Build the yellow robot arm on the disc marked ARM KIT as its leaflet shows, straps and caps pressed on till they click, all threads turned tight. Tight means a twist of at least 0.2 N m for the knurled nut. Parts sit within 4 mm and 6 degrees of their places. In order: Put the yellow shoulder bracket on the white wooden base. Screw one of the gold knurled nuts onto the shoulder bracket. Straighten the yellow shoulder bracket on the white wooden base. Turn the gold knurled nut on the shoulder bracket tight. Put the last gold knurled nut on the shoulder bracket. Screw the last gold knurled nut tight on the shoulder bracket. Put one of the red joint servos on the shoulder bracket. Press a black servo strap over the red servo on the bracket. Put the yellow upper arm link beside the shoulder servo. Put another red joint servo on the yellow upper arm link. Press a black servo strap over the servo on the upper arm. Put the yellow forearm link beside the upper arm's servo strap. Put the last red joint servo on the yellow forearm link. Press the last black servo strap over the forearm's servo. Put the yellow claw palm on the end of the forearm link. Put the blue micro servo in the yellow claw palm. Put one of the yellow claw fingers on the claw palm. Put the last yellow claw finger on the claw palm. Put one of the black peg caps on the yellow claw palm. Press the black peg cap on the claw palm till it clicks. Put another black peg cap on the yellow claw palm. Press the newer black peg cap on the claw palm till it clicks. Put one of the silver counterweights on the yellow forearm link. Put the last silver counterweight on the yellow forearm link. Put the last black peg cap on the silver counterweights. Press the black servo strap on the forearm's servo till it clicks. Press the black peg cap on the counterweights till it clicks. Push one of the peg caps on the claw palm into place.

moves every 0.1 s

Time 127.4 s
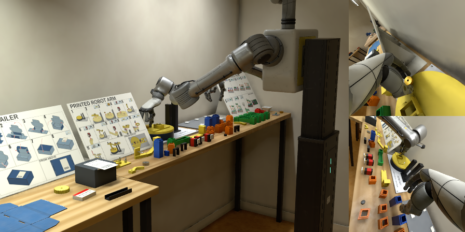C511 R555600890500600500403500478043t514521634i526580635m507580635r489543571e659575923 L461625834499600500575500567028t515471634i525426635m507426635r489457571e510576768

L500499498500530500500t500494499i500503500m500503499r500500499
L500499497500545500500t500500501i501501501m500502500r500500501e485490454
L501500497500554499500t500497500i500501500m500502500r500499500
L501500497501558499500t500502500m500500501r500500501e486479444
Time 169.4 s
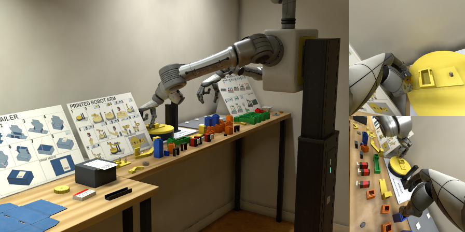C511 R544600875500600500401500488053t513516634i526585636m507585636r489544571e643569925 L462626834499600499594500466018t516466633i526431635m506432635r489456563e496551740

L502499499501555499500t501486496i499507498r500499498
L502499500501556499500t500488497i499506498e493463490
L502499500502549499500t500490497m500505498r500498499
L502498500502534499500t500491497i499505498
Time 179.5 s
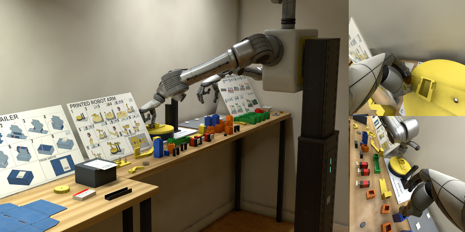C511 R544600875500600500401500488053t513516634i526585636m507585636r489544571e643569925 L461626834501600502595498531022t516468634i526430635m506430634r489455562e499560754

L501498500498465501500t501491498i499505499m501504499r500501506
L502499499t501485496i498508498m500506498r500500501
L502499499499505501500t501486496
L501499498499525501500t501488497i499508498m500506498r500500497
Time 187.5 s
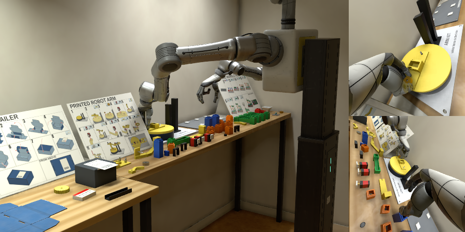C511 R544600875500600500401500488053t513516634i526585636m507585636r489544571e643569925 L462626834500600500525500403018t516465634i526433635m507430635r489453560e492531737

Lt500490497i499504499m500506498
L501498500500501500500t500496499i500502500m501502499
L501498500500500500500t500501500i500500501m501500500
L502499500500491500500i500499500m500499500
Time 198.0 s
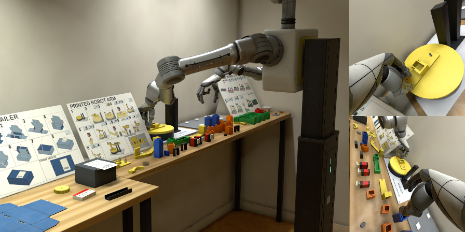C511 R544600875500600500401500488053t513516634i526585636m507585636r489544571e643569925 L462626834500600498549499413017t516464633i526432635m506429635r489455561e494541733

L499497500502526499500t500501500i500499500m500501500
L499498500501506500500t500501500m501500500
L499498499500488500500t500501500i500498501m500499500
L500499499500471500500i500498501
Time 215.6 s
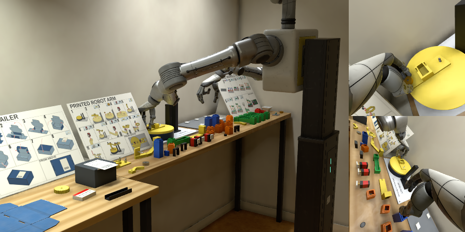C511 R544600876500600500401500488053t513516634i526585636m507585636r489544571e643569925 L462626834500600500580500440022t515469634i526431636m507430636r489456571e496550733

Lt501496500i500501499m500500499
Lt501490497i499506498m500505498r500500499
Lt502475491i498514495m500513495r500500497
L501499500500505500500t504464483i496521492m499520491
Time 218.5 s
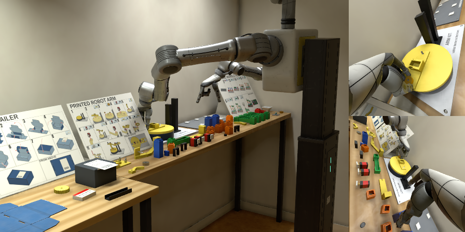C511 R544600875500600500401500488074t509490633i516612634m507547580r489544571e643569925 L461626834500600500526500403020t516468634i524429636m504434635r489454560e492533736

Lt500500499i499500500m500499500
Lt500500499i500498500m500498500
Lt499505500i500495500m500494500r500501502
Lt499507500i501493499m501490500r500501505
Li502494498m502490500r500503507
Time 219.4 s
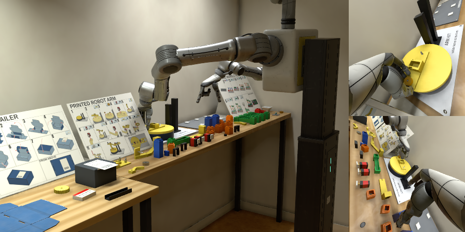C511 R544600875500600500401500488073t509490633i516612634m507547580r489544571e643569925 L462626834500600500525500403034t515474634i525424635m506424635r489457570e492532736

R511501510501502500500t502509501i500493501 L502486500i500501500
R519504519501504500500t502510500i500491501 L502475499
R527506528501506500500t502510500i500490500 L503465498
R534508536502507501500t502510500i500490500 L509461489500498500500
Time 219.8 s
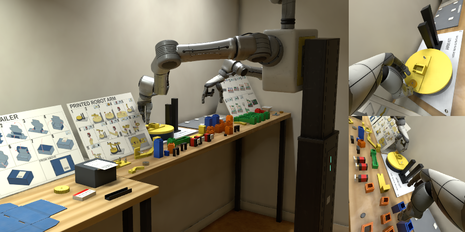C511 R552601883500600501400500494054t511503634i517600636m507547580r489544571e653568927 L462617834500600500526500403033t515474634i525425635m506424636r489457571e492526734

R540509542502508500500t502510500i500491500 L517462475500494500500
R542509545502509500500t502510500i500490500 L525471462500491500500
R542510546503510500500t502510500i500490500 L530483453500489500500
R542511546503510500500t502510500i500490500 L531490452500489499500e517494454
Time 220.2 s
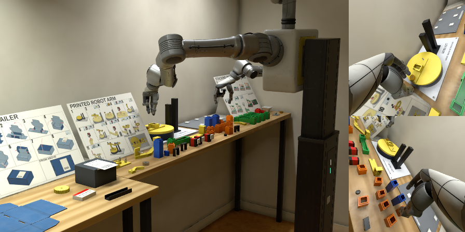C511 R569606903499600504400499507035t513516634i517587636m507547580r489544571e679560928 L471604819499600500537501407033t515474634i525425635m506424636r489457571e497521714

R542511546502509499500t500498500i500499500 L528492455500490499500
R542511547502509499500t500507499i501490499m500500498r500500499 L524494462499491499500
R543511548503510499500t500498500i500497500m500500501r500500501 L520496469499492499500
R543510547503510499500t500502500i499496500m500500501 L515496477500495499500
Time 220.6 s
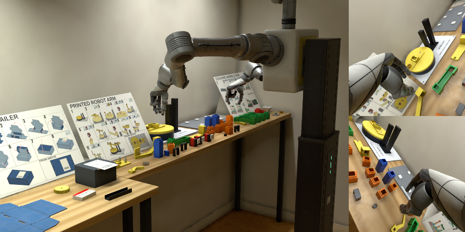C511 R588611923501600507402500521025t514521634i517578635m507547579r489544571e699548925 L481601802499600500550501413033t515474634i525425635m506424636r489457571e504518698

R542510546503510499500i499499500m500500501r500500501e529470492 L512497482500496499500
R542510546503510499500t501513498i501486497m500500498r500500498 L509498487499497499500
R542511546502510499500t500501500i500499500m500501500r500499500 L506498490499498500500
R542511546502509499500t500500501m500500501 L504499493500499500500
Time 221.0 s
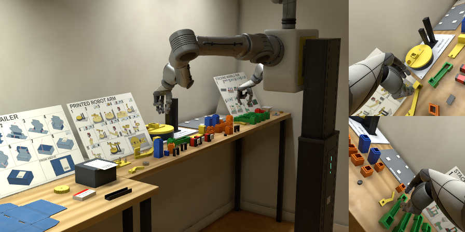C511 R606615944504599510406500535016t515527633i517571634m507547579r489543571e711535921 L485600796500600500554500416033t515474634i525425635m506424636r489457571e507517693

R543510547503509499500t499496501i499507501m500500501r500500501 L503499495
R543510546503510499500 L503499496500499499500
R542510545503510499500
R542510546503509499500
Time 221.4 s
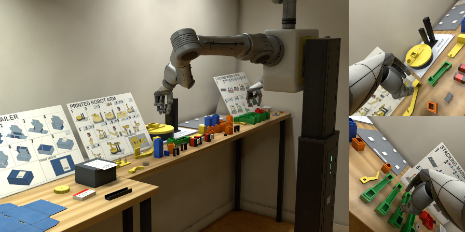C511 R624620964506599512412500548023t514523634i516578635m507547580r489543572e716529917 L486600795500600500555500416033t515474634i525425635m506424636r489457571e508516691

R542510546503510499500
R542510546502510498500
R542510546502510498500
R542510546503509498500
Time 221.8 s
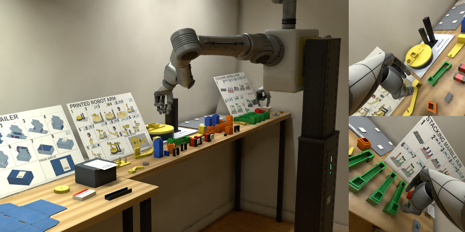C511 R643625985510599513420500560023t514523634i516578635m507547580r489543572e717529917 L486600795500600500555500416033t515474634i525425635m506424636r489457571e508516691

R542511545503509498500
R541510545503510498500
R541510546502510498500
R539509544502509498500
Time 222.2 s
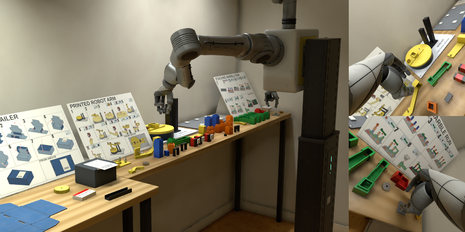C511 R662630999514598514429500571023t514523634i516578635m507547580r489543572e713532919 L486599795500600500555500416033t515474634i525425635m506424636r489457571e508516691

R537508542502509498500
R532508537502508498500
R527506532502507498500
R521505524502505498500
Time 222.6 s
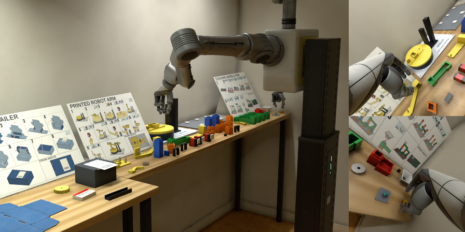C511 R677633999517598514438500579023t514523634i516578635m507547580r489543572e704536925 L486600795500600500555500416033t515474634i525425635m506424636r489457571e508516691

R515504518501503498500
R509505511501502499500
R503507505
R501507501
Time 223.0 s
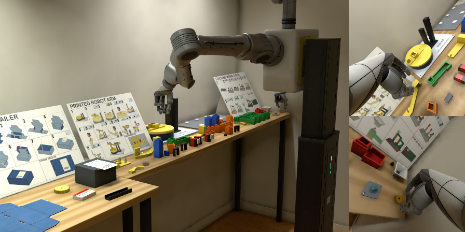C511 R681636999518597514441499581023t514523634i516578635m507547580r489543572e699541926 L486600795500600500555500416033t515474634i525425635m506424636r489457571e508516691

R500505499500500499500
R499502499
hold
hold
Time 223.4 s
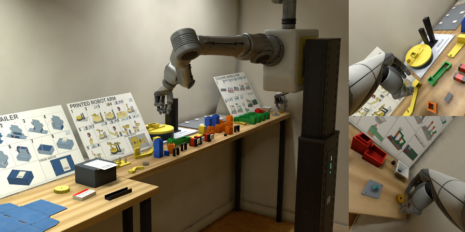C511 R681638999519597514441500581023t514523634i516578635m507547580r489543572e698543926 L486600795500600500555500416033t515474634i525425635m506424636r489457571e508516691

R500499499
hold
hold
R500498498
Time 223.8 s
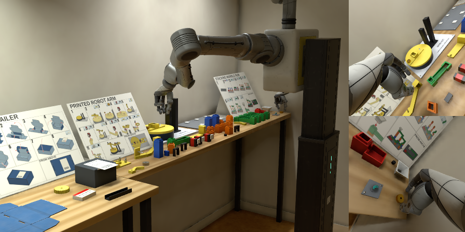C511 R681638999519597514441500581023t514523634i516578635m507547580r489543572e698544926 L486600795500600500555500416033t515474634i525425635m506424636r489457571e508516691

hold
L500499498
L499500497
hold
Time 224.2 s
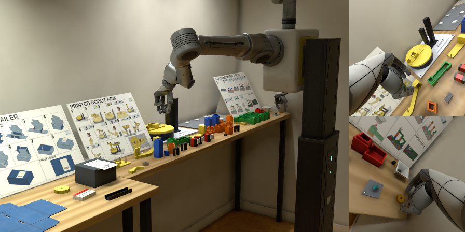C511 R681638999519597514441500581023t514523634i516578635m507547580r489543572e698543926 L486600795500600500555500416033t515474634i525425635m506424636r489457571e508516691

hold
L500500498
hold
R500499498
R500503498e495502502
R500507497500501500500
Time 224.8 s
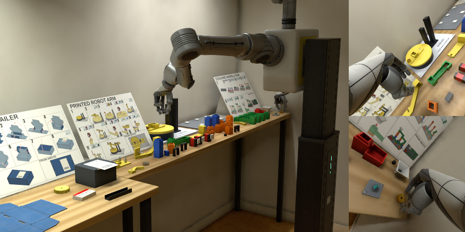C511 R681639999519597514441500581023t514523634i516578635m507547580r489543572e698544927 L485600795500600500555500416033t515474634i525425635m506424636r489457571e509516691

R500509497
R500508498
R501505499
R501502498
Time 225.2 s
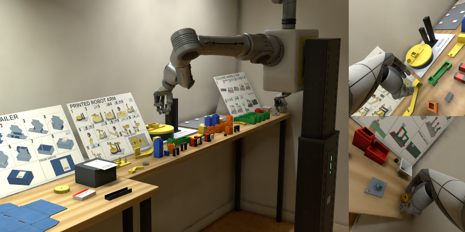C511 R681643999519597514442500581023t514523634i516578635m507547580r489543572e696547927 L485600795500600500555500416033t515474634i525425635m506424636r489457571e509516691

R500500498
hold
hold
Rt500502500i500499500
Rt501506500i500496500
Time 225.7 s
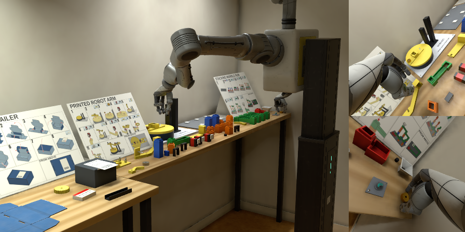C511 R681643999519597514442500581022t514524634i516578635m507547580r489543572e696547927 L485600795500600500555500416033t515474634i525425635m506424636r489457571e509516691

R500499499i500496500
Rt501505500i500496500
R501499498t501504500i500495500
R501499498t501504500
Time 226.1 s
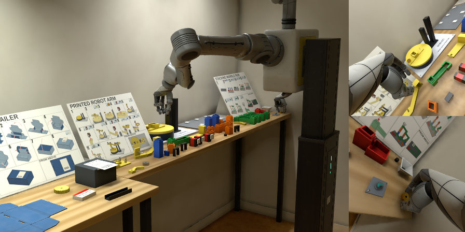C511 R681643999519597514442500581013t515531634i516573636m507547580r489543572e696547926 L485600795500600500555500416033t515474634i525425635m506424636r489457571e509516691

Rt501504500i500495500
Rt500499500i500499500
Rt500505498i501493498m500500499r500500499
Rt501512496i502487496m500500497r500500497
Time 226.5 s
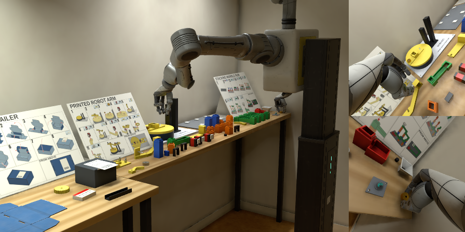C511 R681643999519597514442500581011t516532634i517571635m507547579r489543571e696547926 L485600795500600500555500416033t515474634i525425635m506424636r489457571e509516691

Rt501517495i502483495m500500496r500500497
Rt501516495r500500497
Rt501516496i502485496m500500497r500500497
Rt501511497i502491497m500500497r500500497
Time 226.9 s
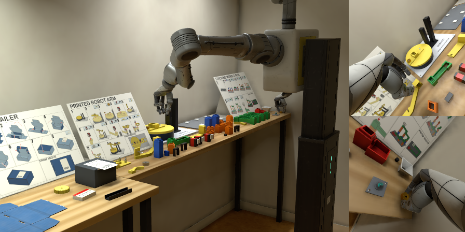C511 R681643999519597514442500581009t516533634i516569635m507547575r489543567e696547926 L485600795500600500555500416033t515474634i525425635m506424636r489457571e509516691

Rt500506499i501495499m500500497r500500497
Rt500506499m500500497r500501497
Rt500507498m500500497r500501497
Rt500507498m500500497
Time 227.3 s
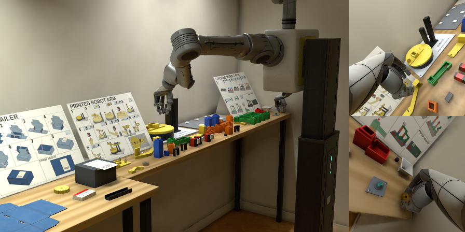C511 R681643999519597514442500581010t516532634i517570635m507547571r489544563e696547926 L485600795500600500555500416033t515474634i525425635m506424636r489457571e509516691

Rt500507498m500501497r500501498
hold
hold
hold
R499498498
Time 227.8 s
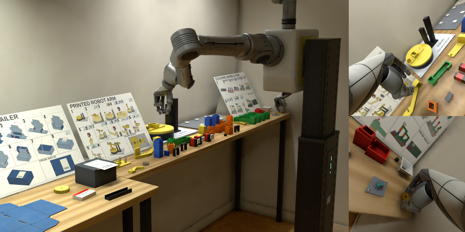C511 R681643999519597514442500581011t516532634i517570635m507548569r489545561e696547926 L485600795500600500555500416033t515474634i525425635m506424636r489457571e509516691

hold
hold
R499490499
R497481497
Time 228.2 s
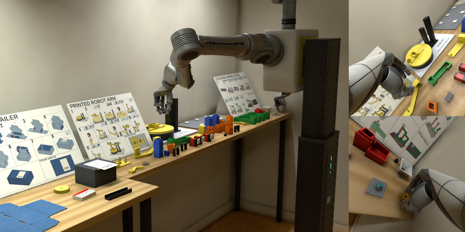C511 R681641999520597514442500581011t516532634i517570635m507548569r489545561e696546927 L485600795500600500555500416033t515474634i525425635m506424636r489457571e509516691

R488478488501498500500
R475480476500496500500
R463483464499494501500t500508498i501493498r500501500
R456484458500493501500t500509498i501491498
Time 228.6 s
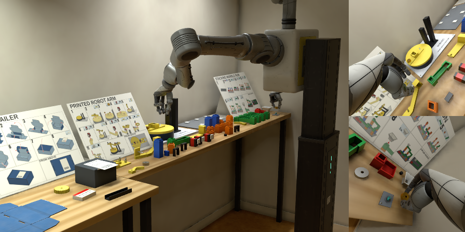C511 R669633999519597515437500577011t516532634i517570635m507548568r489546561e706536924 L485600795501600500555500416033t515474634i525425635m506424636r489457571e509516691

R453484457500492501500t500511497i501490497r500501499
R451485457500492501500t501513497i502488497
R451485457500492501500t501514496i502487496m500500499
R452485457499492501500t501516495i502485495
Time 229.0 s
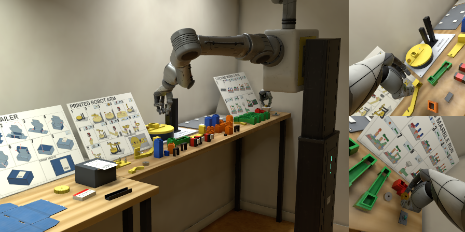C511 R647627999517597518428499570010t516533634i517570635m507548568r489547560e712534920 L485600795501600500555500416033t515474634i525425635m506424636r489457571e508516691

R453485457499492501500t501516495
R452485457499492500500t501516495
R452485458499492500500t501516495
R452485458499492500500t501516495
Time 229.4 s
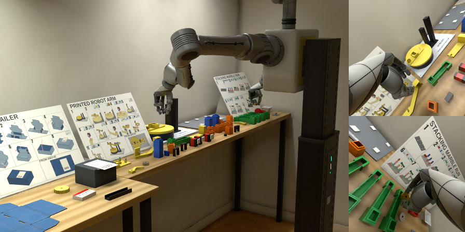C511 R626621981515597520421500561009t516533634i516569635m507548568r489547560e711533921 L485600795500600500555500416033t515474634i525425635m506424636r489457571e509516691

R452485457500492501500t501516495
R452485458500492501500t501516495
R453485458499492500500t501516495
R453485458499492500500t501516495
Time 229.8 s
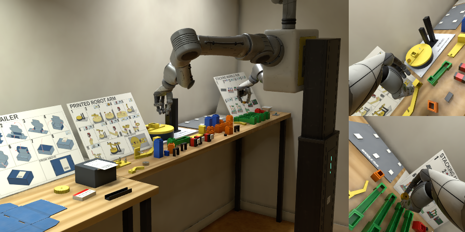C511 R605615963513597521414500551009t516533634i516569635m507548568r489547560e705538924 L485600795500600500555500416033t515474634i525425635m506424636r489457571e509516691

R453486458499493500500t501516495e473519510
R452486458500493500500t501516495e468520511
R452485458500492500500t501516495e464523510
R453485458499492500500t501516495
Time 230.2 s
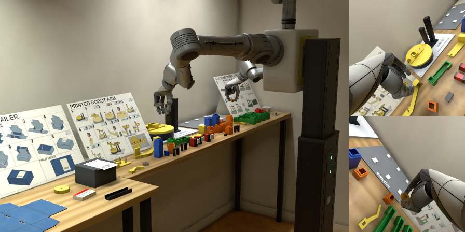C511 R584609945510597523409500541009t516533634i516569635m507548568r489547560e692547928 L485600795500600500555500416033t515474634i525425635m506424636r489457571e508516691

R453485459499492501500t501516495
R453485459500492501500t501516495
R453485458500492500500t500514496i502487497
R453485458500492500500t500509498i501492499
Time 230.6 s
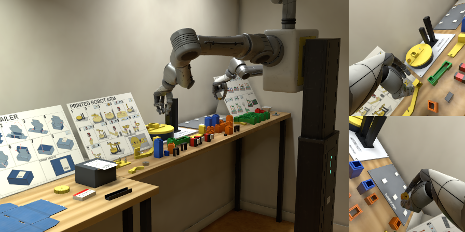C511 R563603928507597524405500530010t516533634i516570635m507548568r489547560e673557930 L485600794500600500555500416033t515474634i525425635m506424636r489457571e509516691

R453485458499493500500t500510498i502490498e443513500
R453485458499493500500t500508498i502491498e441510497
R454485459500492501500t500508498i501492498e442507494
R454485459500492501500t500507498i501493498e442505491
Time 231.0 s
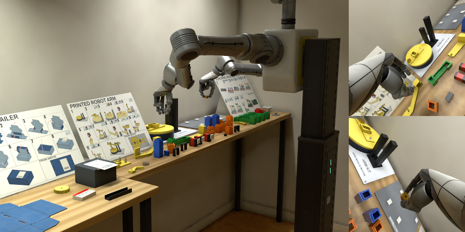C511 R542597910505597524402500519010t516533634i517570636m507548567r489547560e648562929 L485600794501600500555500416033t515474634i525425635m506424636r489457571e509516691

R454485459500492501500t500508498i501492498m500500501e442502488
R453485458500492501500t500507498i501493498r500500501e442499485
R454485459500493501500t500509498i501492498
R454485459499492501500t500511497i501490497
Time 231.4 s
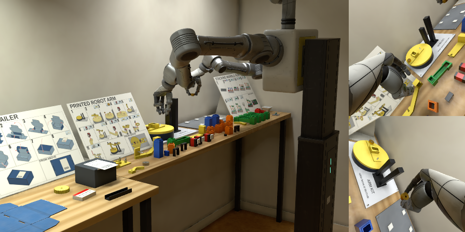C511 R521591892502597524400500508010t516533634i517570635m507548568r489547561e622562923 L485600794501600500555500416033t515474634i525425635m506424636r489457571e509516691

R454487459499492500500t500513496i501488496r500500499
R454490459500492501500t501515496i502487496m500501499
R454498459500492501500t501516495i502485496
R455507460500493501500t501517495e458497467
